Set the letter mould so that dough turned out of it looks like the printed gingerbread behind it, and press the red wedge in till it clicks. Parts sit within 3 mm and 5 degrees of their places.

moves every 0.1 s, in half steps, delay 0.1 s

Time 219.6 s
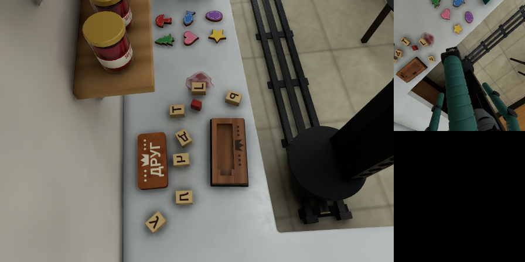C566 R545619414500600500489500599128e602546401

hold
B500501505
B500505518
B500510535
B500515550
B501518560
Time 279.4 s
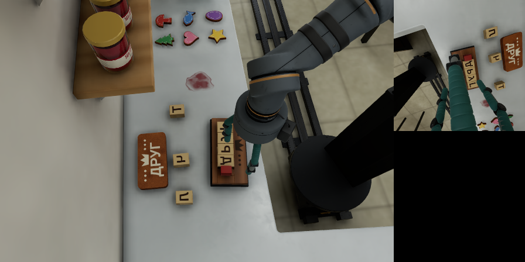C566 R528669313500600495413497451100e577576344

hold
hold
hold
hold
hold
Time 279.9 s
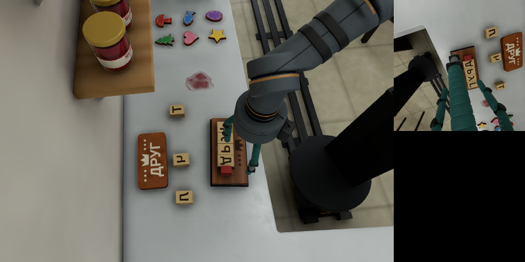C566 R528669313500600495413498451100e577576344

done
